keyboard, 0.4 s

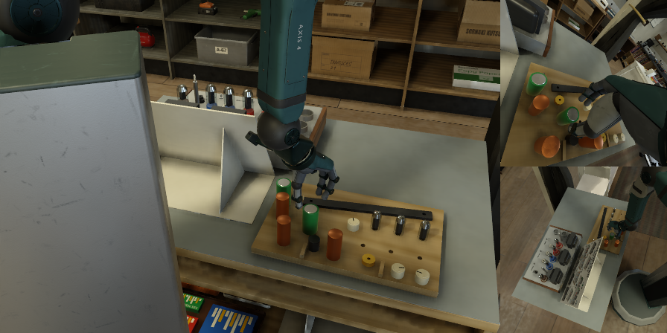R 107 654 787, -6 100 -4, 81 7 59, 49, tips 15 15 124, 24 79 125, 7 79 125. Base. Camera 767, -2 59 81, 100 3 0

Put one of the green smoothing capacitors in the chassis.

> f5
